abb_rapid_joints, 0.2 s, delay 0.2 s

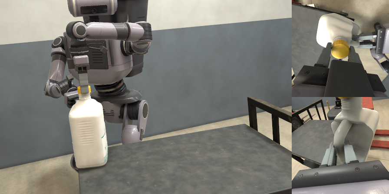R joints 43 -12 -51 71 -137 36 -16, 507 231 180, 41 86 -30, 90 -43 0, 24. L joints 107 31 -100 61 -77 96 159, 564 266 284, 2 0 -100, -77 -64 -1, 46. Torso joints 338. Camera 1406 915 536, -87 -41 -28, -41 91 -7
T_ROB_R: MoveAbsJ [43.1,-12.2,-50.8,71.0,-137.4,35.8,-16.0], vmax, fine, tool0;
T_ROB_R: g_MoveTo 24.0;
T_ROB_L: MoveAbsJ [107.3,31.2,-99.8,61.0,-77.2,95.9,159.2], vmax, fine, tool0;
T_ROB_L: g_MoveTo 46.4;
Set_torso [337.7];

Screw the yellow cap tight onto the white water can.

T_ROB_R: MoveAbsJ [43.2,-12.2,-50.8,71.2,-137.1,36.1,-15.9], vmax, fine, tool0;
T_ROB_R: g_MoveTo 0.0;
T_ROB_L: MoveAbsJ [107.3,30.6,-100.1,60.0,-77.3,96.7,158.3], vmax, fine, tool0;
T_ROB_L: g_MoveTo 36.4;
